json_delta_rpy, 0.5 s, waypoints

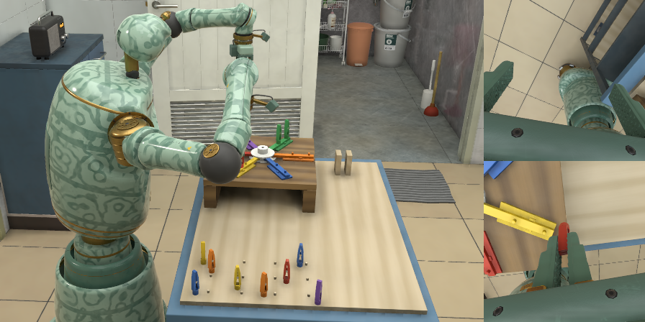R 400 -249 195, 0 -1 -100, -18 -98 1, 9. L 526 298 216, -1 0 -100, 0 -100 0, 110. Base. Camera 99 -1628 864, 19 87 -44, 98 -21 1

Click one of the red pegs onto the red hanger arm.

{"right": {"position": {"x": -31.0, "y": 142.4, "z": 5.2}, "rotation": {"roll": 0.4, "pitch": 0.1, "yaw": -5.9}, "grip": 0.00}, "left": {"position": {"x": -0.5, "y": 0.2, "z": 0.4}, "rotation": {"roll": -0.1, "pitch": -0.1, "yaw": 0.0}}}
